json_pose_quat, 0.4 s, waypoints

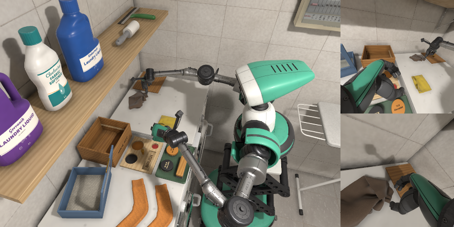R 753 -276 60, 1 -1 -100, 57 -82 2, 40, tips 15 19 125, 23 74 125, 6 74 125, -9 40 66, -22 39 59. L 481 156 211, 1 -71 -71, -100 -1 -1, 36, tips 15 -22 124, 24 -72 125, 6 -72 126, -10 -40 66, -22 -39 59. Base. Camera 243 861 1043, 20 -69 -70, -96 -28 0
{"right": {"position": [0.753, -0.276, 0.060], "rotation": [0.009, 0.955, 0.297, 0.004], "gripper": 0.040, "thumb": [0.015, 0.019, 0.125], "index": [0.023, 0.074, 0.125], "middle": [0.006, 0.074, 0.125], "ring": [-0.009, 0.040, 0.066], "little": [-0.022, 0.039, 0.059]}, "left": {"position": [0.481, 0.156, 0.211], "rotation": [0.268, 0.654, -0.652, 0.274], "gripper": 0.036, "thumb": [0.015, -0.022, 0.124], "index": [0.024, -0.072, 0.125], "middle": [0.006, -0.072, 0.126], "ring": [-0.010, -0.040, 0.066], "little": [-0.022, -0.039, 0.059]}, "base": [0.000, 0.000, 0.000]}

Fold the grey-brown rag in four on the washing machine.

{"right": {"position": [0.752, -0.279, 0.033], "gripper": 0.029, "thumb": [0.015, 0.029, 0.123], "index": [0.023, 0.069, 0.124], "middle": [0.006, 0.070, 0.124], "ring": [-0.010, 0.040, 0.065], "little": [-0.021, 0.039, 0.058]}, "left": {"thumb": [0.015, -0.021, 0.124], "middle": [0.006, -0.073, 0.125], "little": [-0.021, -0.039, 0.059]}}
